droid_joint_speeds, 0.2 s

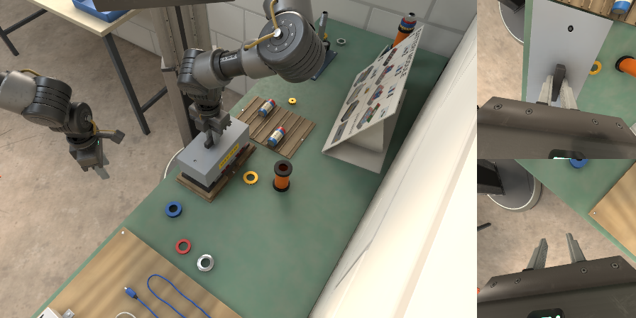R joints 81 30 -120 112 -59 -20 69, 408 -222 960, 0 0 -100, 98 17 0, 37. L joints 76 4 -124 115 -63 -27 -21, 316 80 937, 0 0 -100, 64 77 0, 15. Torso joints 945. Base. Camera 943 138 1708, -58 1 -82, 8 100 -4

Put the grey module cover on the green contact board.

[0.00, 0.00, 0.00, 0.00, 0.00, 0.00, 0.00, 0.66, -0.02, 0.00, -0.01, -0.03, 0.02, -0.01, -0.03, 1.00, 0.000, 0.000, 0.000, 0.00]
